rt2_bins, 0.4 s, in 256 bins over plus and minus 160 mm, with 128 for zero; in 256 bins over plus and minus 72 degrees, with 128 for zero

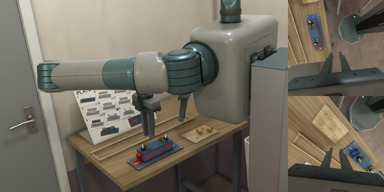R 478 -266 114, 15 10 -98, -44 90 3, 29. L 374 85 212, 0 0 -100, -98 19 0, 27. Base. Camera -473 940 864, 66 -66 -37, -73 -68 -9

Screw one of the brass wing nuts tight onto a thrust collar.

0 102 102 116 124 137 103 197 128 128 128 128 128 128 202 128 128 128
